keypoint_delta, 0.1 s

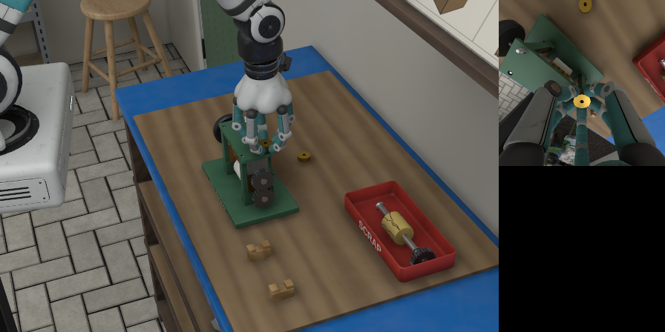R -19 835 1242, 0 100 0, 16 0 -99, 22, tips 0 -19 146, 18 -6 146, 11 15 146, -12 15 146, -17 -6 146. Base. Camera 986, -3 58 81, 100 6 0

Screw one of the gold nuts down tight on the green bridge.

R500499500516500485486500515t500509495i486504492m489488492r509489493l515505491 B500500500
